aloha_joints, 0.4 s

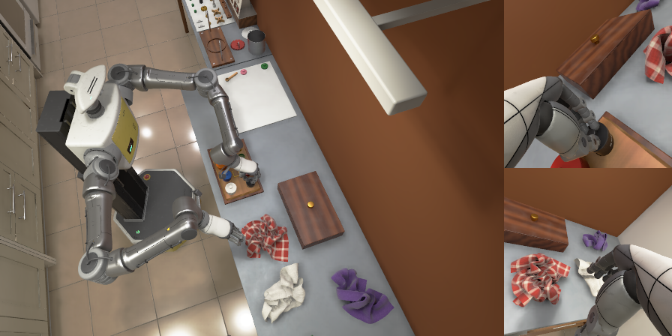R joints 47 93 -25 102 -102 78 -141, 576 -459 1116, 0 0 -100, 97 -26 0, 104, tips 9 -10 133, 25 112 135, 7 113 135, -11 113 131. L joints 90 17 -79 74 -127 72 -99, 665 -149 922, 5 -4 -100, -100 4 -5, 6, tips 16 -36 134, 25 -58 135, 7 -58 135, -11 -47 60. Torso joints 692. Base. Camera 723 -833 2366, -3 46 -89, 100 1 -3
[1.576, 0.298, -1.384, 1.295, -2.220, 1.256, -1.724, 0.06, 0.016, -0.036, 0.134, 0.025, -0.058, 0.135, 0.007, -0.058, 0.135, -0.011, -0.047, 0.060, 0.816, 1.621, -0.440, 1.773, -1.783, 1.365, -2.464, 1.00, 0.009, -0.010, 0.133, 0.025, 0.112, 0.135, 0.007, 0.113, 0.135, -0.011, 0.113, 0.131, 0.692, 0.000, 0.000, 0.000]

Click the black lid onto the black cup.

[1.563, 0.289, -1.394, 1.285, -2.230, 1.245, -1.722, 0.00, 0.013, -0.048, 0.130, 0.023, -0.050, 0.132, 0.007, -0.055, 0.134, -0.011, -0.047, 0.060, 0.819, 1.615, -0.442, 1.768, -1.786, 1.367, -2.467, 1.00, 0.009, -0.010, 0.133, 0.025, 0.112, 0.135, 0.007, 0.113, 0.135, -0.011, 0.113, 0.131, 0.691, 0.000, 0.000, 0.000]
